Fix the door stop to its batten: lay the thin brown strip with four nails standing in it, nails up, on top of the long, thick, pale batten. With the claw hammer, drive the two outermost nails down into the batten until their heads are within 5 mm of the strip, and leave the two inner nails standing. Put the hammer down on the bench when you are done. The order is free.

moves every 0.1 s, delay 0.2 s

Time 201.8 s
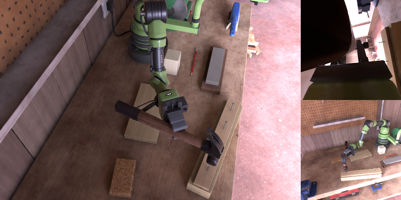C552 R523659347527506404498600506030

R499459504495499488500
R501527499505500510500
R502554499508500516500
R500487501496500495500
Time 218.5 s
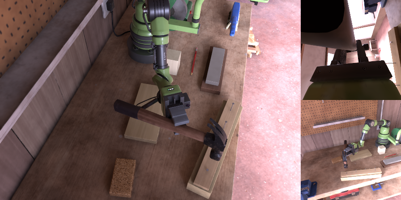C552 R524645348523491403509599493030

hold
hold
R494509499501498498500
R491526498505496500500
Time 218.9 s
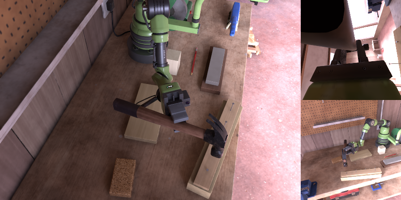C552 R523644348523490403510599492030

R501565492513497516500
R516597488519499533500
R511556494510500520500
R494477505495499489500
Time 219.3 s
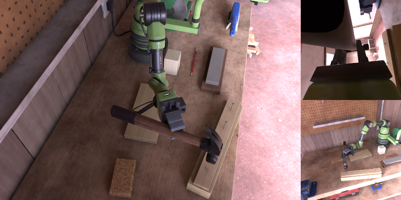C552 R524665345525509403490599506030

R491469508496498487500
R504516498504500508500
R512543495508500517500
R500497501499500498500
